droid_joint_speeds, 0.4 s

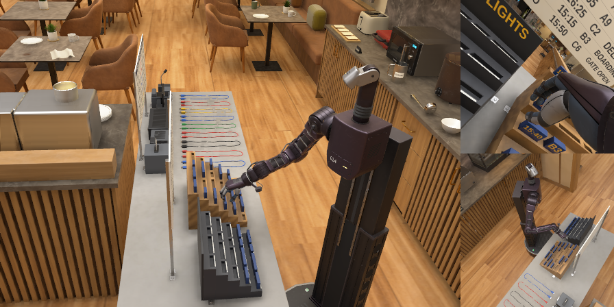R joints -16 32 0 119 -7 -61 50, 413 -333 179, 24 -13 -96, 85 -45 27, 20, tips 13 23 105, 20 56 105, 5 56 106, -9 34 55, -18 33 50. Torso joints 906. Base. Camera 1283 876 1379, -49 -68 -54, -82 56 4

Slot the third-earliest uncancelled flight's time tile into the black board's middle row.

[-0.14, -0.01, 0.11, -0.36, -0.01, 0.48, 0.03, 0.75, 0.000, 0.000, 0.000, 0.000, 0.000, 0.000, 0.000, 0.000, 0.000, 0.000, 0.000, 0.000, 0.000, 0.000, 0.000, 0.000, 0.000, 0.000, 0.000]
